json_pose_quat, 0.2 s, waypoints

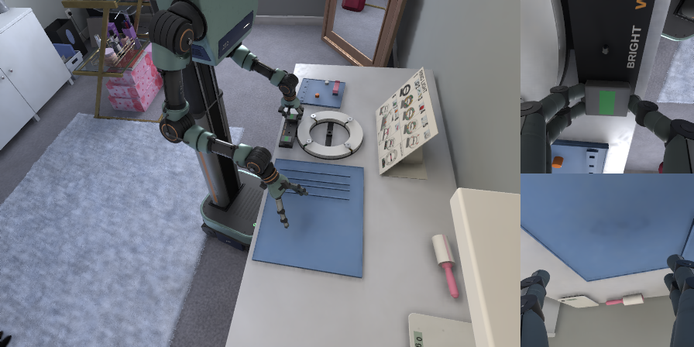R 470 -290 137, 55 0 -83, 0 100 0, 126, tips 0 -75 146, 12 74 147, -12 74 147. L 205 261 36, -5 22 -97, -97 -25 -1, 42, tips 0 30 145, 12 -30 146, -12 -30 146. Base. Camera 736 -881 1121, -35 53 -77, 88 47 -8
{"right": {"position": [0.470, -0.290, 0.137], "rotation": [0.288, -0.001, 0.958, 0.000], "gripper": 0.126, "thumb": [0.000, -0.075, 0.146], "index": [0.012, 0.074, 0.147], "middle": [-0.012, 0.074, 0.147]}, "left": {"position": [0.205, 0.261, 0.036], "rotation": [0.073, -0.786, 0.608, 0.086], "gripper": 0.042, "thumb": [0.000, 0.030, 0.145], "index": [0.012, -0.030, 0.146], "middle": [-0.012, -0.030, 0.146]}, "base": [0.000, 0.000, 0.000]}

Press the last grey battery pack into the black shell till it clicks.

{"left": {"position": [0.206, 0.261, 0.041], "rotation": [0.073, -0.787, 0.607, 0.086], "gripper": 0.028, "thumb": [0.000, 0.013, 0.140], "index": [0.012, -0.017, 0.143], "middle": [-0.012, -0.017, 0.143]}}
